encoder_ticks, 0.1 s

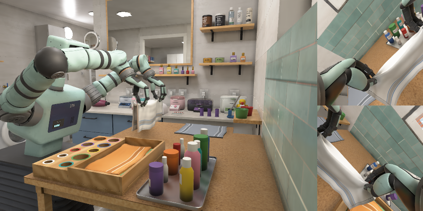R joints 131 46 -79 100 -131 107 -128, 528 -1 195, 1 0 -100, 100 -5 1, 0, tips 13 36 102, 19 49 105, 3 48 104. L joints 141 77 -100 112 115 -82 86, 539 176 195, 0 0 -100, -100 5 0, 1, tips 15 -35 103, 19 -50 105, 3 -48 104. Torso joints 144. Base. Camera 886 -804 307, -33 93 -14, 94 33 0
3535,2571,1151,3183,554,3269,586,0,13,36,102,19,49,105,3,48,104,3654,2921,906,3326,3353,1114,3031,1,15,-35,103,19,-50,105,3,-48,104,144,0,0,2048

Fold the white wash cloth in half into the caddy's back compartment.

3529,2653,1159,3263,570,3272,577,0,17,62,87,16,29,94,4,39,100,3693,2864,891,3339,3370,1111,3100,0,18,-63,87,16,-29,95,4,-38,99,143,0,0,2048
